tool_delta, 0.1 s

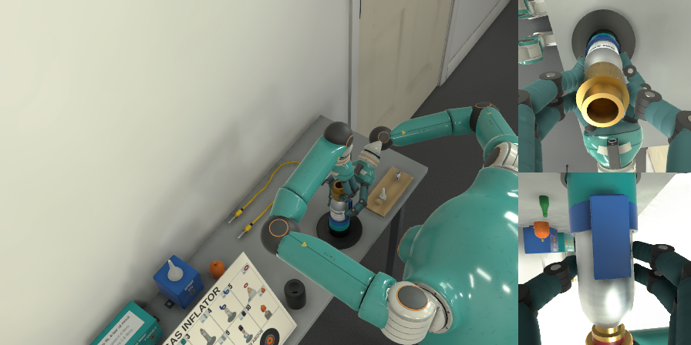R 73 1522 1000, -56 41 -72, 79 0 -62, 41, tips 0 -29 145, 12 29 146, -12 29 146. L 68 1426 995, 0 100 1, -66 -1 75, 34, tips 0 25 145, 12 -26 146, -12 -26 146. Base. Camera 1637, -9 80 60, 99 11 0

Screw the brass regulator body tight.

R500500500500500500486t500530488i500473491m500472489 L499499500500500555485t500471487i500522492m500523492
